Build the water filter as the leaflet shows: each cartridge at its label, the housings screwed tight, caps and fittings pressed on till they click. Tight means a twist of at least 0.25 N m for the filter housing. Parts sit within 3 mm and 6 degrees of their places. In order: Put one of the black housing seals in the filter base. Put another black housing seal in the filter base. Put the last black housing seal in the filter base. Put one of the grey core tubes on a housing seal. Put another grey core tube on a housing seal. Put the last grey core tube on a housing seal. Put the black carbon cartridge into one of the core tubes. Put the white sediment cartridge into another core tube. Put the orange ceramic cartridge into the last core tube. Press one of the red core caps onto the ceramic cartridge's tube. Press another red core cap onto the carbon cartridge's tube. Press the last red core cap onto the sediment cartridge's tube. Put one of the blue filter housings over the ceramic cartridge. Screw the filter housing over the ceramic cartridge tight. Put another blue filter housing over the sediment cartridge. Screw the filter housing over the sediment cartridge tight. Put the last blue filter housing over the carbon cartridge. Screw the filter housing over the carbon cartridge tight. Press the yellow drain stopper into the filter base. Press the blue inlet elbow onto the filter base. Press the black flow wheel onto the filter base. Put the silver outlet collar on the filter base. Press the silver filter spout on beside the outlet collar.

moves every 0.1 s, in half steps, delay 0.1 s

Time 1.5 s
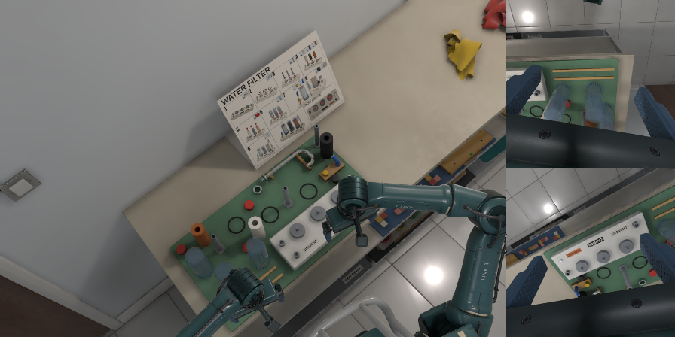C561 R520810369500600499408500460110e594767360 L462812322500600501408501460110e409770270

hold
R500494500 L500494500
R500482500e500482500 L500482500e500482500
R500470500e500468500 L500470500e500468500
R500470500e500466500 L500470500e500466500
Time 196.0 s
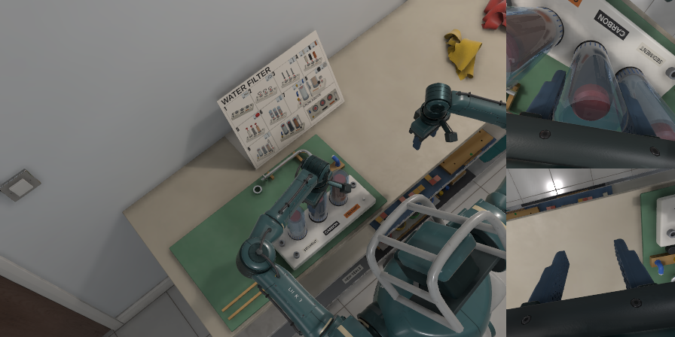C561 R582834445501600500422501438054e651802426 L502854410500600501440501420057e463789347

L500504500498606500500e498516502
L500504500498606500500
L500504500498608500500e498510500
L500504500498608500500
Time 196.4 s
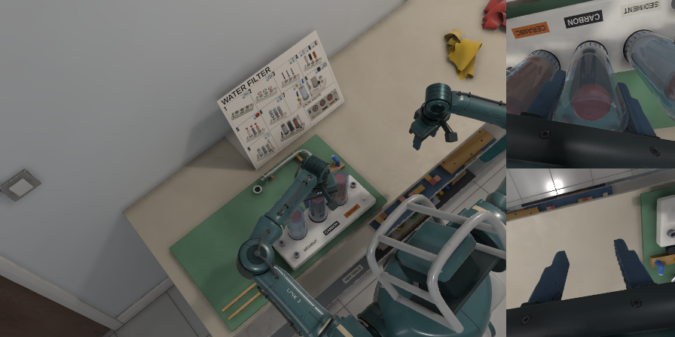C561 R582834445501600500422501438054e651802426 L502854410500600501401501483057e462792347

L500504500500608500500
L500504500500608500500e498510500
L500504500500608500500
L500504500500608500500
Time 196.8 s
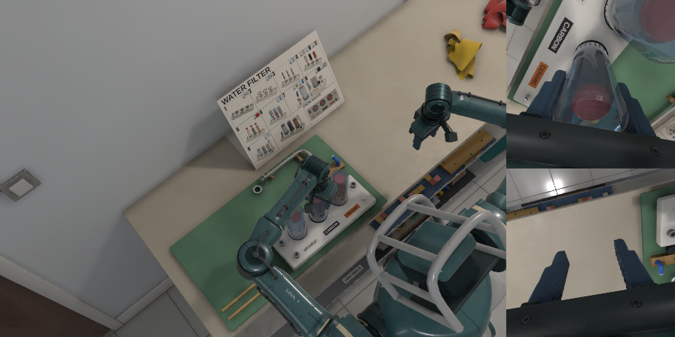C561 R582834445501600500422501438054e651802426 L502855410501600501418500557057e461794347

L500504500500608500500
L500504500500608500500e500508502
L500504500500608500500
L500504500500608500500
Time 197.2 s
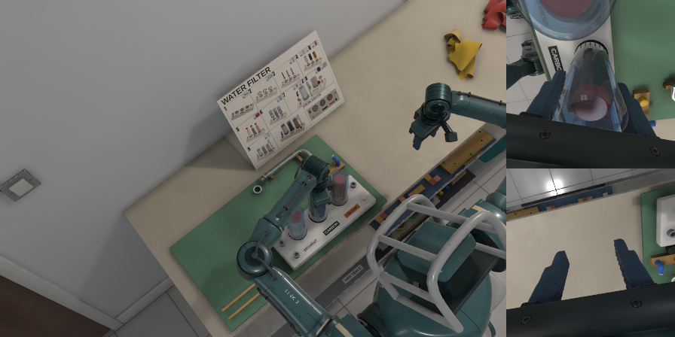C561 R582834445501600500422501438054e651802426 L502855410501600501481500598057e461797347

L500504500500608500500e500508502
L500504500500608500500
L500504500500608500500
L500504500500608500500e500510502
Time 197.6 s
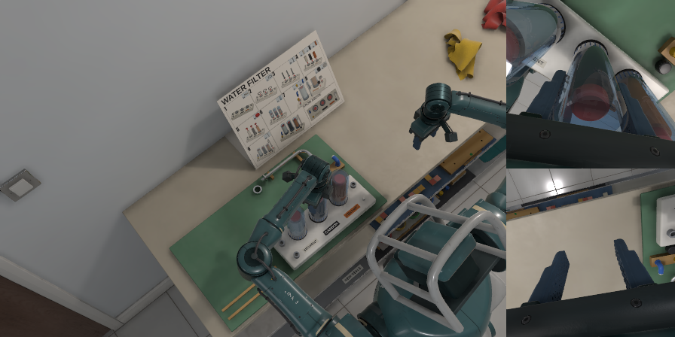C561 R582834445501600500422501438054e651802426 L502855410500600500554499584057e461798347

L500504500500608500500
L500504500500608500500e500502500
L500504500500606498500
L502504500500608498500
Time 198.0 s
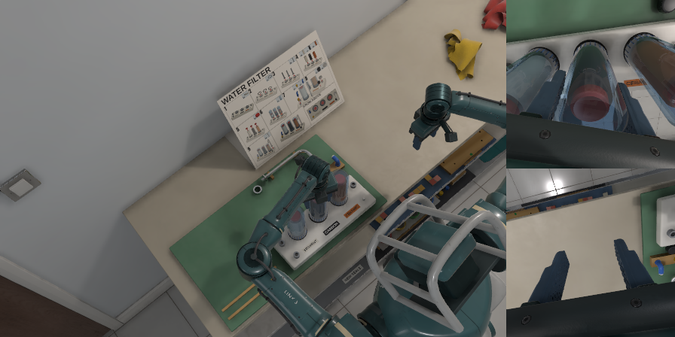C561 R582834445501600500422501438054e651802426 L502855410500600500597500522057e461799347

L502504500500602498500
L502502500500566498500
hold
hold
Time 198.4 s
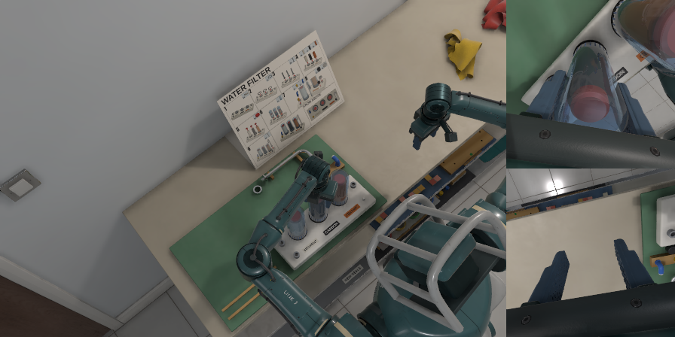C561 R582834445501600500422501438054e651802426 L502855410500600501594500466057e460801347

hold
L502504500500500498513
hold
L500502500
hold
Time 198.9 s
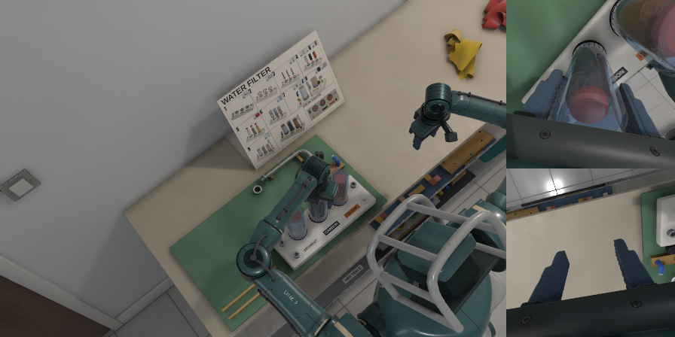C561 R582834445501600500422501438054e651802426 L502855410501600500594500465069e460801347

L500500500500476500500e502494502
L500500500500432500500
L500500500500398500500e502492502
L498500500498386500500
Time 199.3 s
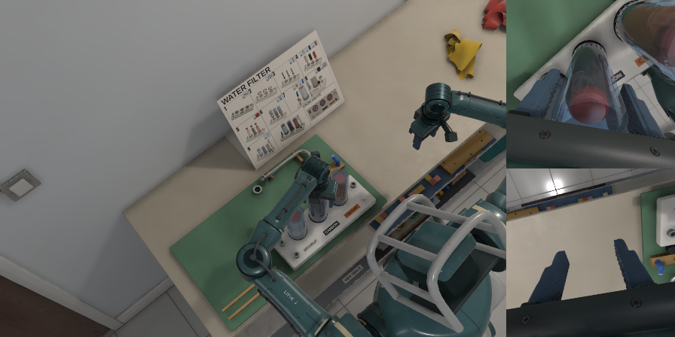C561 R582834445501600500422501438054e651802426 L502855410501600501599499486070e460801347

L500500500498386502500e502492500
L500500500500386502500
L500498500500386500500e500488498
L500500500500384500500
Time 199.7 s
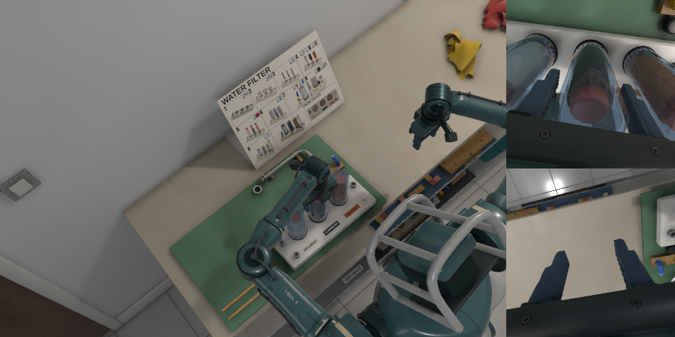C561 R582834445501600500422501438054e651802426 L502855410500600500578500562070e461800347

L500500500500386500500
L502500500500386500500e502490500
L500500500500386500500
L500500500498384500500
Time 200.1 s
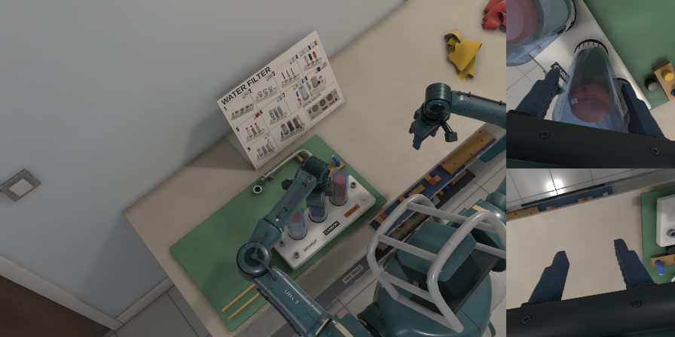C561 R582834445501600500422501438054e651802426 L502855410501600501508499600070e461798347

L500500500498384500500e502490500
L500500500500386500500
L500500500500386502500
L500500500500386500500e502490500
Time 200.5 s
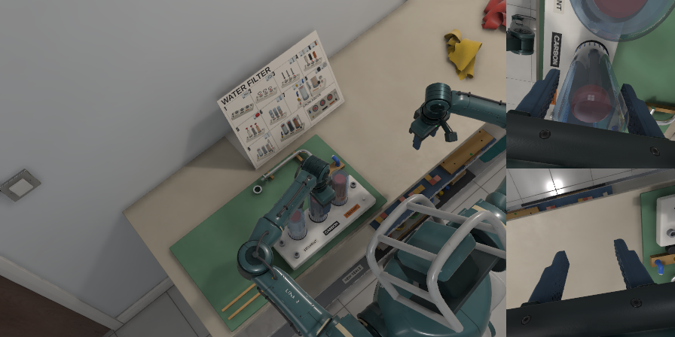C561 R582834445501600500422501438054e651802426 L502855410501600500432500573070e461796347

L500500500500386500500
L500500500500386500500e502486498
L500500500498386500500
L500500500500386500500
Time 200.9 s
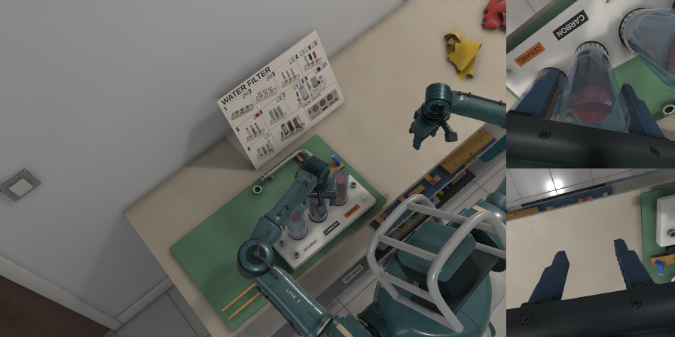C561 R582834445501600500422501438054e651802426 L502855410501600501400501500070e461794347

L500500500500386500500e504484500
L500500500500386500500
L500498500500384500500
L500500500500384500500e506482500
